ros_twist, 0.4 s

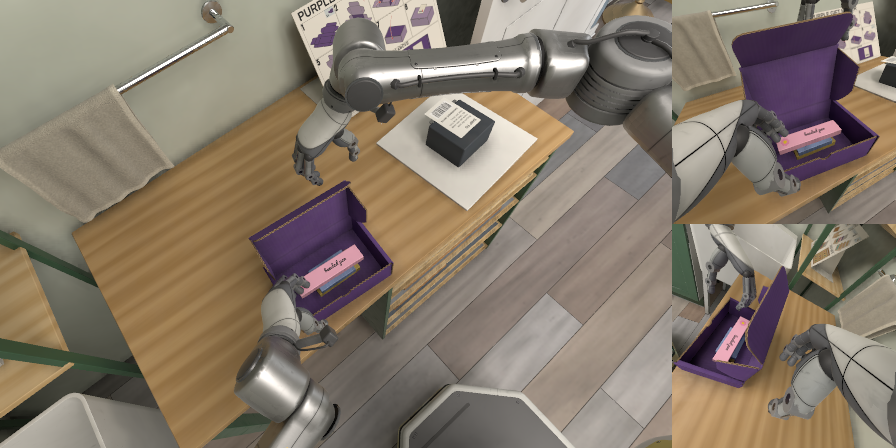R 733 -76 1020, -7 -18 -98, 27 94 -19, 64, tips 12 11 134, 25 91 135, 6 91 135, -11 92 131. L 576 116 920, -4 -42 -91, -100 10 0, 66, tips 12 -9 134, 25 -91 135, 6 -91 136, -11 -91 131. Base. Camera 365 145 1627, 40 -21 -89, -62 -78 -9

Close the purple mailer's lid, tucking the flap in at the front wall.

right_twist: {linear: {x: 0.005, y: 0.139, z: 0.004}, angular: {x: -0.04, y: -0.01, z: 0.08}}
right_gripper: {position: 0.064}
right_thumb: {thumb_x: 0.000, thumb_y: 0.000, thumb_z: 0.000}
right_index: {index_x: 0.000, index_y: 0.000, index_z: 0.000}
right_middle: {middle_x: 0.000, middle_y: 0.000, middle_z: 0.000}
right_ring: {ring_x: 0.000, ring_y: 0.000, ring_z: 0.000}
left_twist: {linear: {x: 0.104, y: 0.139, z: -0.007}, angular: {x: -0.16, y: 0.09, z: 0.23}}
left_gripper: {position: 0.070}
left_thumb: {thumb_x: 0.000, thumb_y: -0.004, thumb_z: 0.000}
left_index: {index_x: 0.000, index_y: 0.003, index_z: 0.000}
left_middle: {middle_x: 0.000, middle_y: 0.000, middle_z: 0.000}
left_ring: {ring_x: 0.000, ring_y: 0.000, ring_z: 0.000}
cmd_vel: {linear: {x: 0.000, y: 0.000}, angular: {z: 0.000}}
